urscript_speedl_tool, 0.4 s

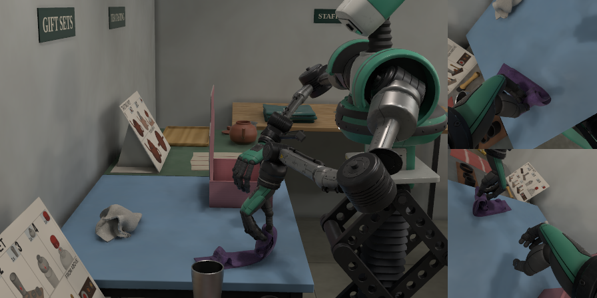R 93 527 1703, -11 99 -12, -71 -16 -68, 37, tips 15 21 124, 21 73 125, 4 73 125, -12 74 122, -28 75 109. L 116 574 1458, 36 93 -3, 93 -36 -8, 5, tips 15 -36 126, 22 -56 127, 4 -56 126, -12 -49 122, -28 -50 109. Base. Camera 644, 0 23 97, 100 -2 0

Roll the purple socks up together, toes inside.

speedl(in_tool([0.000, 0.000, 0.000, 0.00, 0.00, 0.00]), a=5) # right
rq_move(157) # right
set_thumb([0.000, 0.000, 0.000]) # right
set_index([0.000, 0.000, 0.000]) # right
set_middle([0.000, 0.000, 0.000]) # right
set_ring([0.000, 0.000, 0.000]) # right
set_little([0.000, 0.000, 0.000]) # right
speedl(in_tool([-0.004, -0.092, -0.002, -0.97, 0.24, -0.37]), a=5) # left
rq_move(255) # left
set_thumb([0.000, 0.000, 0.000]) # left
set_index([0.000, 0.000, 0.000]) # left
set_middle([0.000, 0.000, 0.000]) # left
set_ring([0.000, 0.000, 0.000]) # left
set_little([0.000, 0.000, 0.000]) # left
set_base([0.000, 0.000, 0.000])
